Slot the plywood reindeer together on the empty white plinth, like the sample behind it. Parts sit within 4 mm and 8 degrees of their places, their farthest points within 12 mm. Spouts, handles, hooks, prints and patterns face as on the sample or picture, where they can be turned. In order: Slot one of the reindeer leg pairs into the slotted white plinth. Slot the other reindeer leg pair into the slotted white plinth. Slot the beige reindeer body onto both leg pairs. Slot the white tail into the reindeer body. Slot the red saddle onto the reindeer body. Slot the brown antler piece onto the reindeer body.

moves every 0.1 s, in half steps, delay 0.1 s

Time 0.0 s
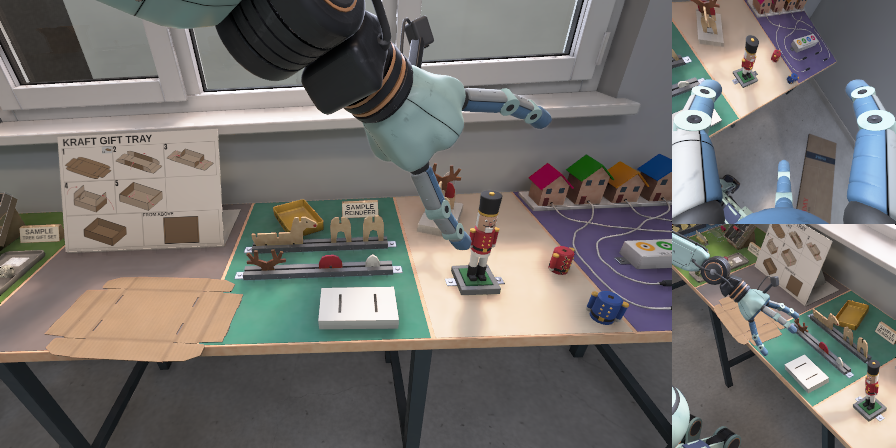C532 R534542342565565539552498415142t500418647i571541647m429541647e433470262

hold
B502497495
B506491483
B511483467
B515475454
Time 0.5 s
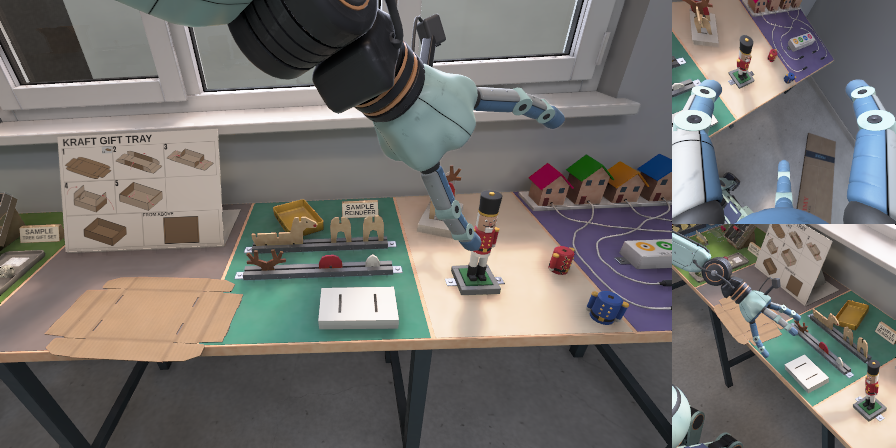C532 R538542341567565537549498413142t500418647i571541647m429541647e434470264

B517471447
B517471446
B516474451
B512480463
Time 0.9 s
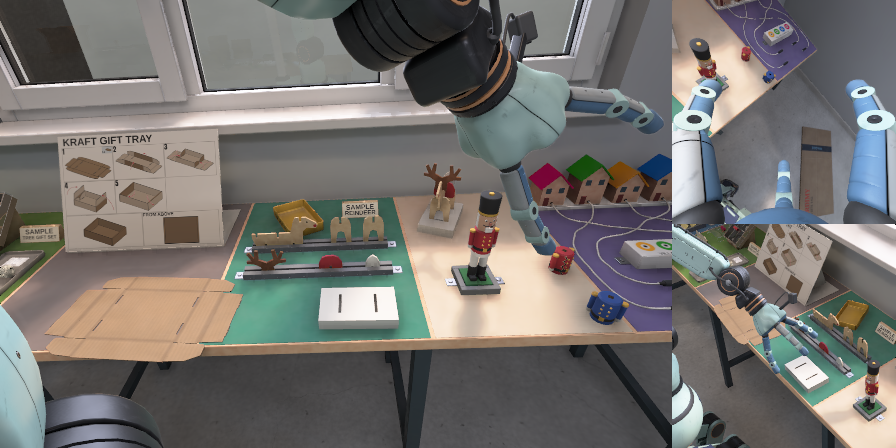C532 R559542337571565526535498406142t500418647i571541647m429541647e443470277

B507488477
hold
hold
hold
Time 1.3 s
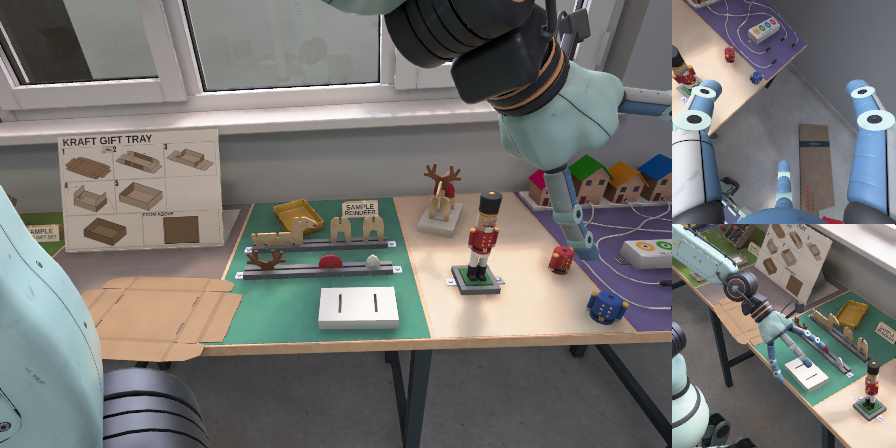C532 R566542334573565521530498404142t500418647i571541647m429541647e448470283

hold
hold
hold
hold
R500506500e499506501
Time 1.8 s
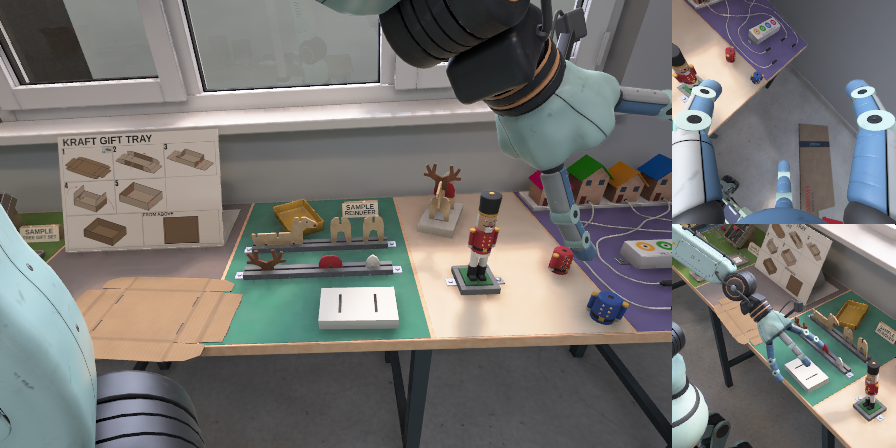C532 R566542334573565522530498405142t500418647i571541647m429541647e448470282

R500520500e499520504
R499536501e497534506
R499548501e499542510
R500550503e498544511
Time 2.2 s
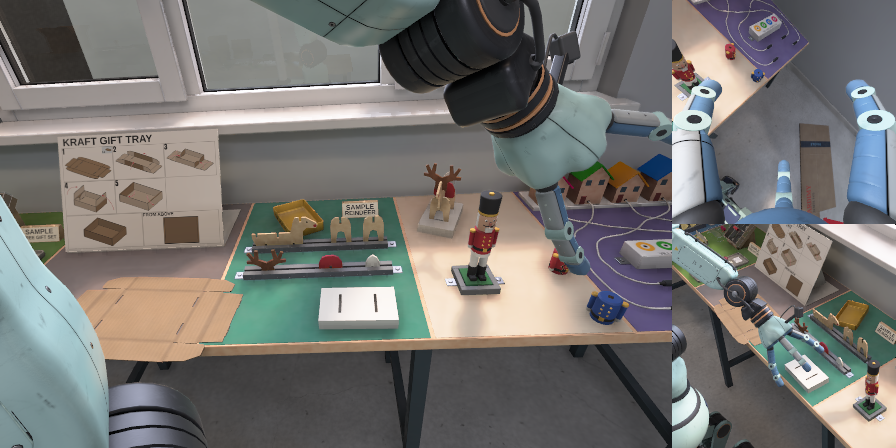C532 R566548334573565521530498405142t500418647i571541647m429541647e447474283

R500548503e496544513
R499544501e495544512
R499538501e492544512
R500536500e491546513
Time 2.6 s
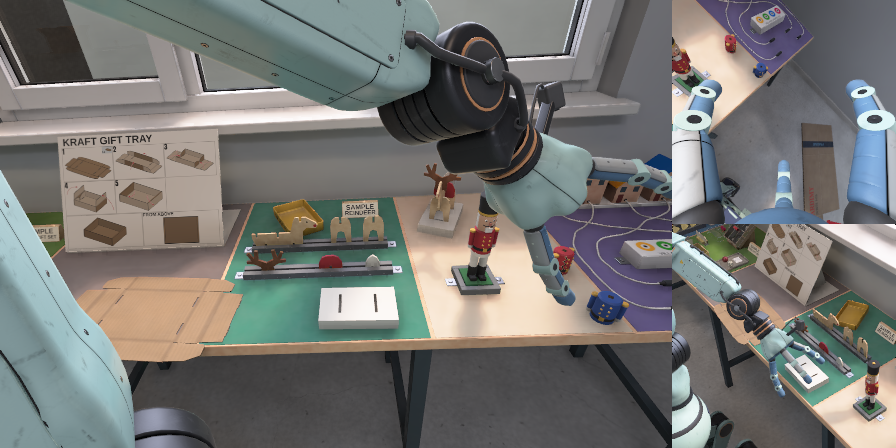C532 R565559334573565521530498404142t500418647i571541647m429541647e446486286

R500538500e489548515
R500536500e488548513
R499526499e485548514
Re489530509
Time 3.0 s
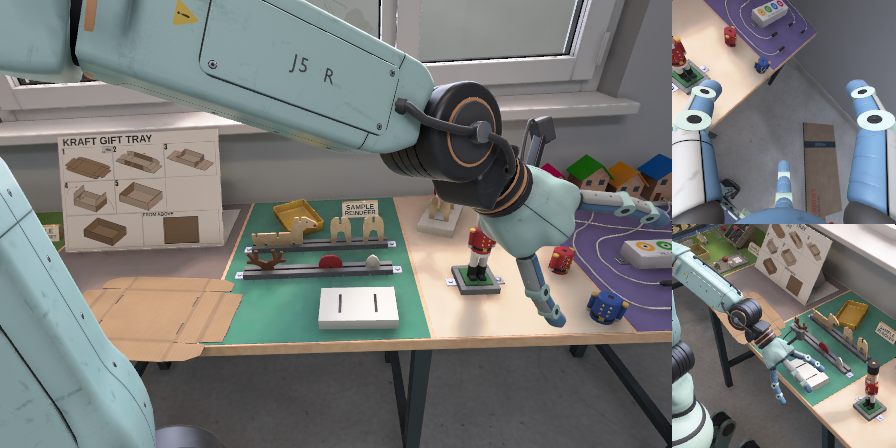C532 R566567334573565521529498404142t500418647i571541647m429541647e444497289

hold
R501500499
hold
hold
